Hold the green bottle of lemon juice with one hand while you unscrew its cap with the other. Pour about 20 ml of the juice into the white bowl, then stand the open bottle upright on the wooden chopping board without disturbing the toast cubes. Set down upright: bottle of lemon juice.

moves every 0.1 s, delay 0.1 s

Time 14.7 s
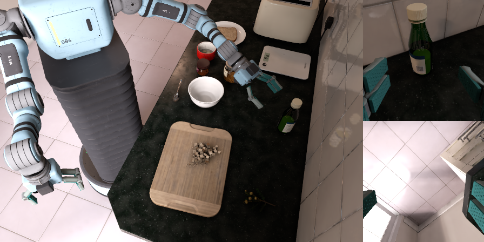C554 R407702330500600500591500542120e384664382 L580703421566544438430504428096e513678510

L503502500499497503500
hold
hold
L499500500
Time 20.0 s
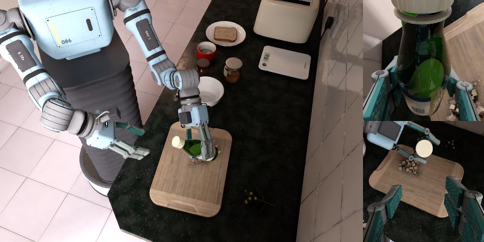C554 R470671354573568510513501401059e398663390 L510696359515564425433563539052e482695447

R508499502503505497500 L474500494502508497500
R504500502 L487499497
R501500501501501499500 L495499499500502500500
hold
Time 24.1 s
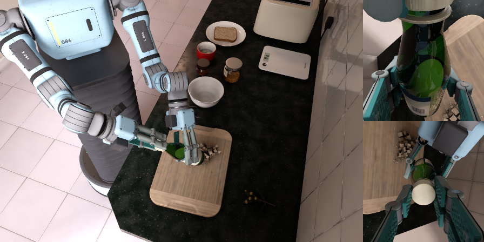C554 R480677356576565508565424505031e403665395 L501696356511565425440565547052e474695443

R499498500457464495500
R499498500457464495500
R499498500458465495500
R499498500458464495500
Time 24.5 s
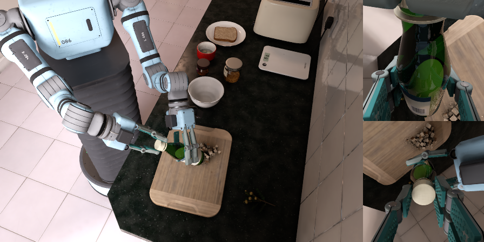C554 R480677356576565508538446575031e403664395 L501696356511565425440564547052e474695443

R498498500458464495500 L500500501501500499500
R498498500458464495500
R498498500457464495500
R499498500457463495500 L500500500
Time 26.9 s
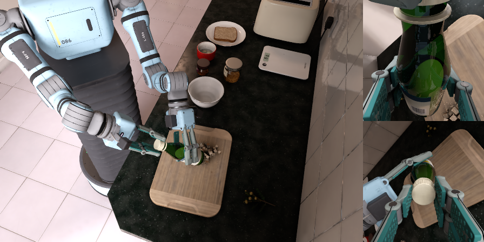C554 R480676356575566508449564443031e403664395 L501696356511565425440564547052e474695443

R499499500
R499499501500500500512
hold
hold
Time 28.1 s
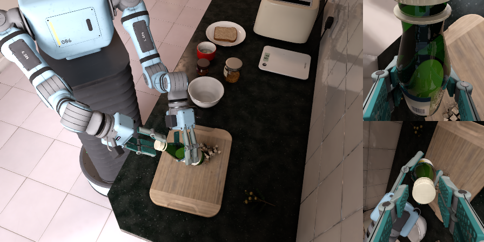C554 R479676356575566507435576493043e402664394 L501696356511565425440565547052e474695443

R500500500541536504500
R500500500542537505500
R500500501541536505500
R500499501541535504500
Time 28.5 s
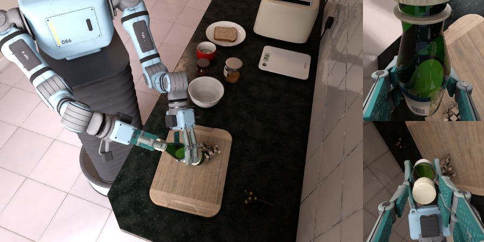C554 R479676356575566507447554565043e403664395 L501696356511565425440565547052e474695443

R500500501542536504500
R500500500542536505500
R500500500541536505500
R499500501540536505500
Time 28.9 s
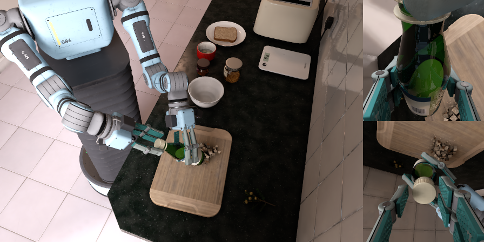C554 R480676356575566508490500599043e403664394 L501696356511565425440565547052e474695443

R499500501541536504500
R500500501541536504500
R500500500539534504500
R500499501533529504500
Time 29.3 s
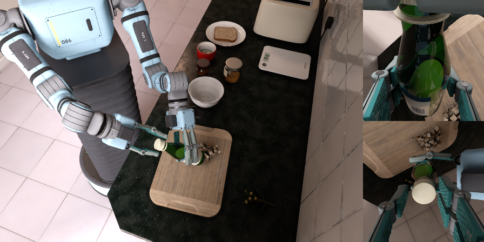C554 R480676356575566507539447575043e403664395 L501696356511565425440565547052e474695443

R500499501522519502500
R500500501510509501500
R499500500
R499499500500500500478
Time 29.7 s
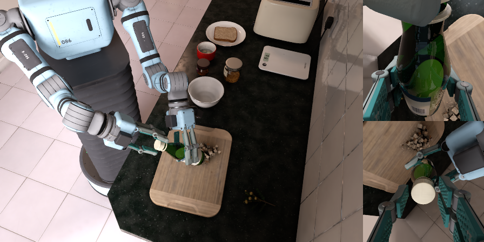C554 R480677356575566507556432548043e403664395 L501696356511565425440565547052e474695443

hold
hold
hold
hold
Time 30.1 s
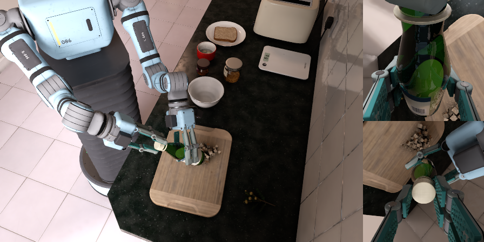C554 R480676356575566507556432548031e403664394 L501696356511565425440565547052e474695443

R500500501494495499500
R499500501486487498500
R499499501475478497500
R499499501466470496500
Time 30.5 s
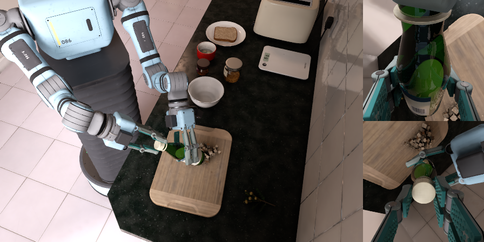C554 R480676356575566507548438563031e403664395 L501696356512565425440565547052e474695443

R499499501461465496500
R499499500459464496500
R498499500458463496500
R498499500460464496500
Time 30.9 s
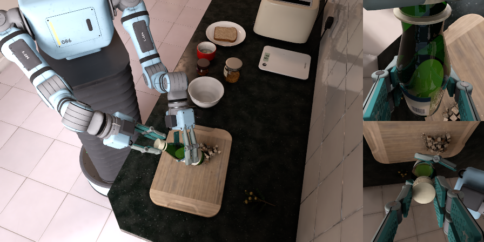C554 R480676356575566507504485599031e403664395 L501696356512565425440565547052e474695443

R498499500460465496500
R498498501459464496500
R498499501458464496500
R498499500458464496500 L500499501
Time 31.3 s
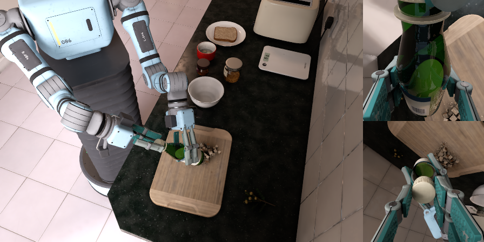C554 R479676356575565507457541580031e403664395 L501696356512565425440565547052e474695443

R498499500458464496500
R498498500458464496500
R498498500458464496500
R498498500458464496500
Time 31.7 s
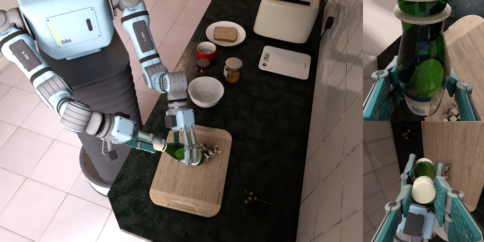C554 R479676356576565507435574516031e402665395 L501696356511565425440564547052e474695443

R498498500461466496500
R499498500466470497500
R499499500477480498500
hold
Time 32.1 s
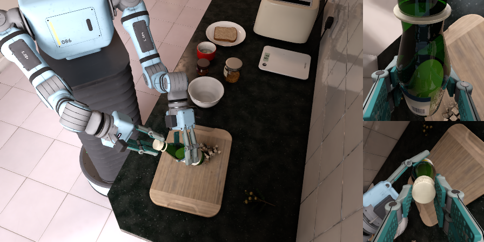C554 R479675356575566508446567449031e402664394 L501696356512565425440565547052e474695443

R499500500497498499500
hold
hold
R499498500500500500504
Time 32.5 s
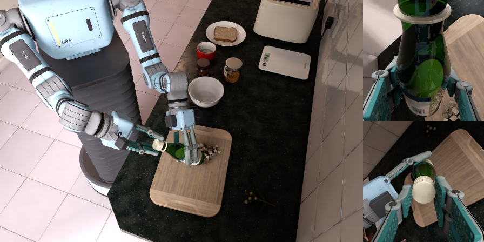C554 R479676356575566508449565443031e402664394 L501696356512565425440565547052e474695443

R495494500
R490492499 L500499501
R486496498500501502500 L504502504500502499500
R486505497501502505500 L509503509501504498500
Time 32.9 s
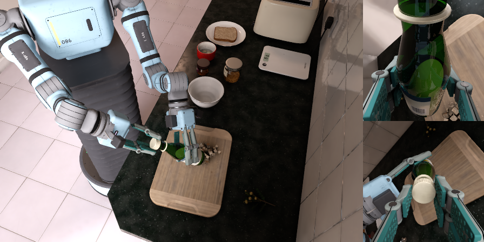C554 R476673355575566507449565443031e402665394 L501696356511565425440565547052e474695443

R487521496502502510500 L517504518502507497500
R487537495503503514500 L524504527503511496500
R485546494503504517500 L528505534504514495500
R481552493502506519500 L531505539505517494500
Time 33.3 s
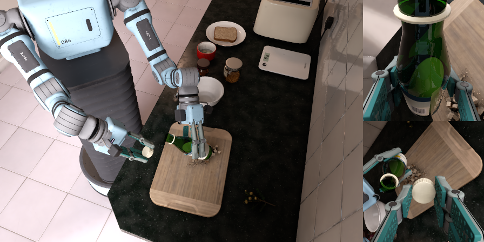C554 R470684353565576507438558448031e401665393 L509699364505567426450566556052e483696449

R479553494501506519500 L533505542506517494500
R478553495501506519500 L534506544506517494500
R478551497500506519500 L533506544506517495500
R478547498499506519500 L533506545505517496500
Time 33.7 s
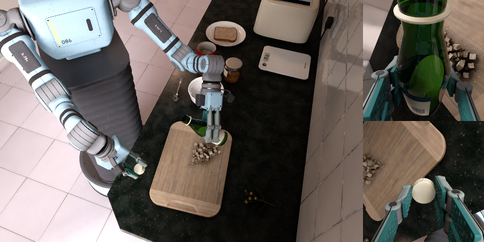C554 R462706351544590506421541455031e401667394 L522701381493572431471565570052e500692464

R482541499499505515500 L532506547504516497500
R487533499499504510500 L531506548503516497500
R493523499499502505500 L528506550502516497500
R497514499 L525506550501516498500
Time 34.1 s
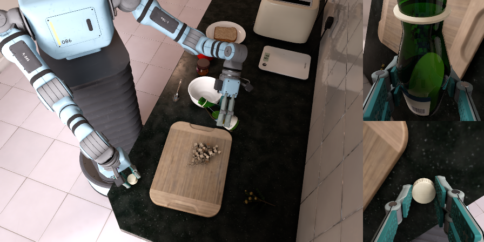C554 R455722350526596503412526460031e401667395 L535704400481575437491562578052e511684479

R499506500 L520505547501515498500
L515504543501513498500
L510503534502510498500
L506502524502507499500
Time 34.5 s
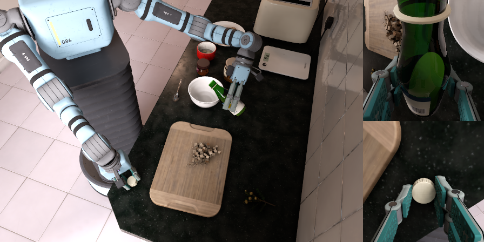C554 R455725350526597503412525460031e401667395 L543706418471576442508563578052e517677490

L502501512
hold
hold
hold
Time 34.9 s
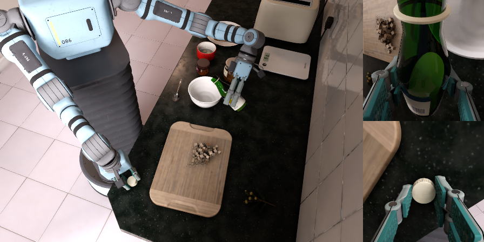C554 R455725350526597503412525460031e401667395 L544707423468577445512561578052e517675493

R499500500500500500515 L501500499497500495500
L503501498494499491500
L503501498492499489500
R499500500 L503501498491500488500
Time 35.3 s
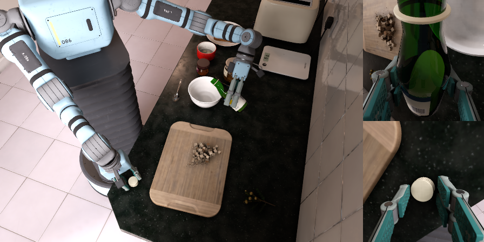C554 R455725350526597503412525460045e401667395 L545707422475576441516564575052e517675496

L502500498491500488500
L501500498492500489500
R498496500 L501500499493500490500
R497491499 L501500500493500491500
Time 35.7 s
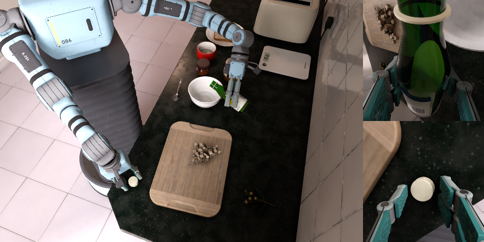C554 R455725350526597503412525460046e401667395 L546708421487572432527569568052e517672507

R495484499 L500499500494500492500
R492478498 L500497500495500492500
R489473497 L500495501496500494500
R487469495 L499494501496501495500
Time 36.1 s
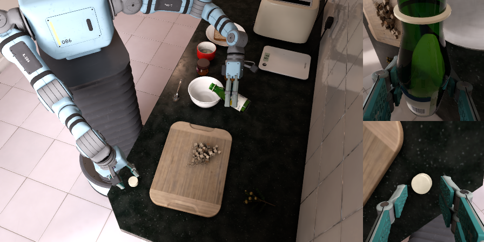C554 R453717350526597502412525460046e401669395 L547708421495567426535570562052e517666514

R486467494 L499495500497501496500
R485467492 L499496500498500497500
R485471493 L500496500499500498500
R488475494 L500497500499500498500
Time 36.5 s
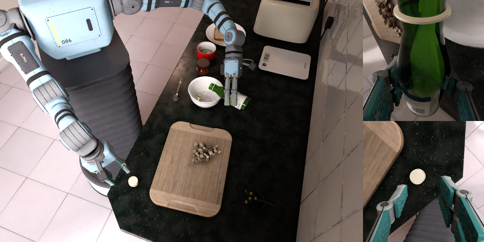C554 R447704347526596502412525460046e399667393 L547706421499564424539571559052e518660516

R491482495
R494488497
R496494499
hold
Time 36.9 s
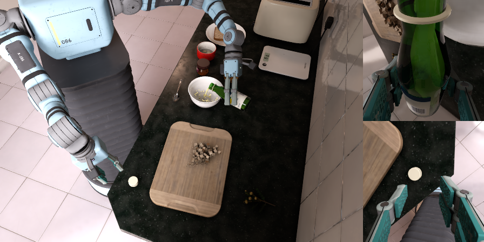C554 R444698345526597503412525460046e397664390 L547706421499564423540571558052e518658517

hold
hold
hold
hold
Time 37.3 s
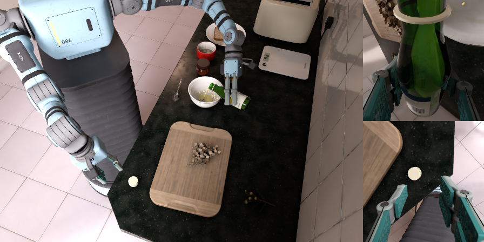C554 R444697345526597503412525460046e397663390 L547706421499564423540571558052e518658517

L499500501501500501500
L499501501502500503500
L500504501503500505500
L500506500505500507500
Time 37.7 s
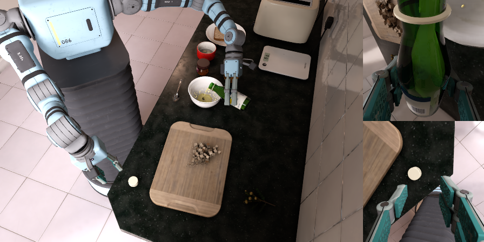C554 R444697345526597503412525460046e397663390 L547707421497565424538571560052e518659516

L499504500507500509500
L498500500508500511500
L497498501508499511500
L497498501507499510500
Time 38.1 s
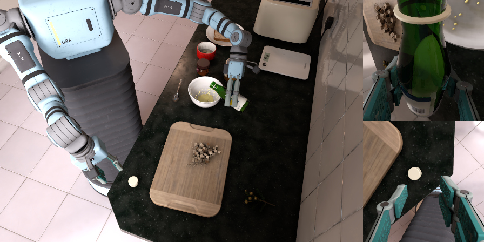C554 R444697345526597503412525460046e397663390 L546708421487571431528569566052e517670510

L497498501506500509500
L498498501505500507500
R500500501 L499498501
hold
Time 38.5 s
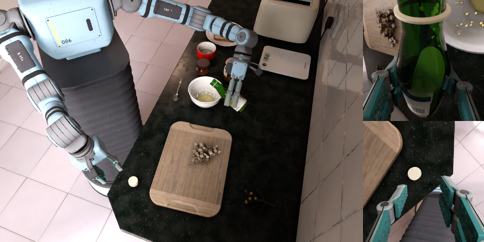C554 R444697345526597503412525460046e397663390 L546708422479575437520566572052e517674502

hold
hold
hold
hold
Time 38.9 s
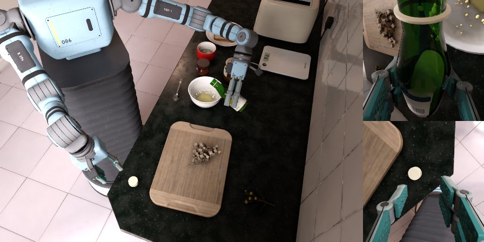C554 R444697345526597503412525460046e397663390 L546708422479575437520566572052e517674502

hold
hold
hold
hold
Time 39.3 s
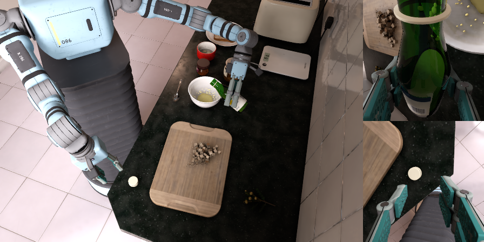C554 R444697345526597503412525460046e397663390 L546708422479575437520566572052e517674502

hold
hold
hold
hold
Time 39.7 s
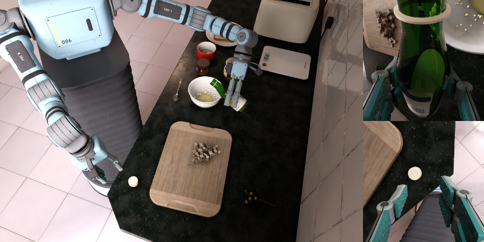C554 R444697345526597503412525460046e397663390 L546708422480575437520566572052e517674502

hold
hold
hold
hold
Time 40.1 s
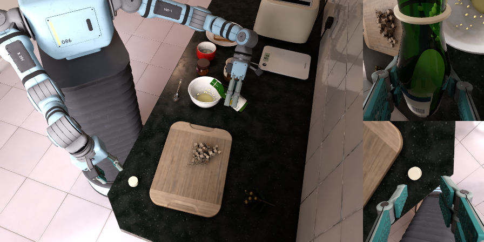C554 R444697345526597503412525460046e397663390 L546708422480575437520566572052e517674502

hold
hold
hold
hold
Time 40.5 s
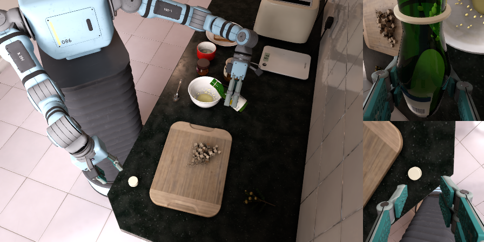C554 R444697345526597503412525460046e397663390 L546708422480575437520566572052e517674502

hold
hold
L498496494499498502500
L496494486499496504500
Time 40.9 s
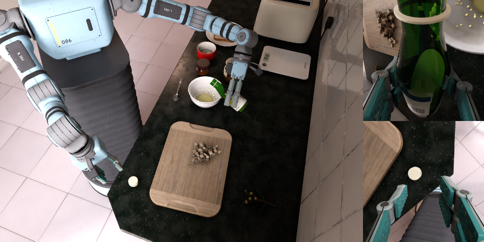C554 R444697345526597503412525460046e397663390 L546708422479575437520566572052e517674502

L493492477498493507500
L490490471498491509500
L486489468498489512500
L483489467498488513500
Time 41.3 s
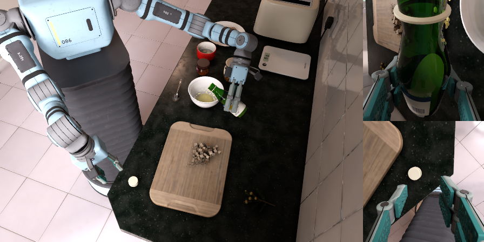C554 R444697345526597503412525460046e397663390 L542705412478572434504569573052e516678495

L482490468499488514500
L481490469499488514500
L479491471499488514500
L478491472499488514500
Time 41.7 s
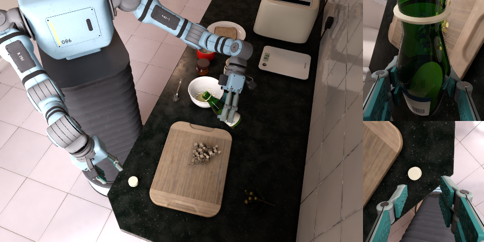C554 R444697345526597503412525460046e397663390 L535701398476566429478567570052e513682484

L477491472499489515500
L476491472499489515500
L474492473499489514500
L473492473499488515500
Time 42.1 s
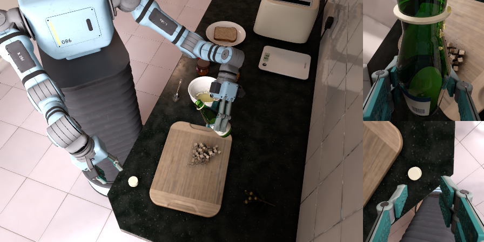C554 R444697345526597503412525460046e397663390 L525698386475561425453560565052e509686476

L473491474498489515500
L472492474498489515500
L471493473498489515500
L471494473497489514500
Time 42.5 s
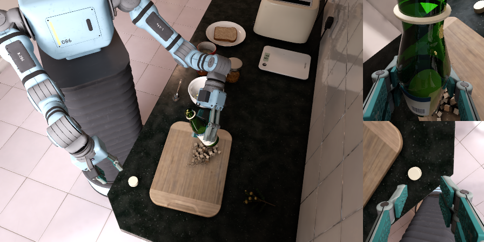C554 R444697345526597503412525460046e397663390 L514695375476555420431548554052e503691468

L471496473497488514500
L471499474497488514500
L473503475498488514500
L475506477499488514500
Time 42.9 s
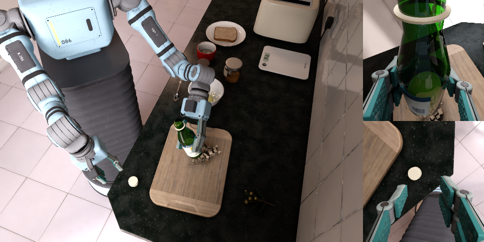C554 R444697345526597503412525460046e397663390 L502694364479547414415534539052e493697461

L477510479500487514500
L479514482500487513500
L481518485501487513500
L483521488502488512500
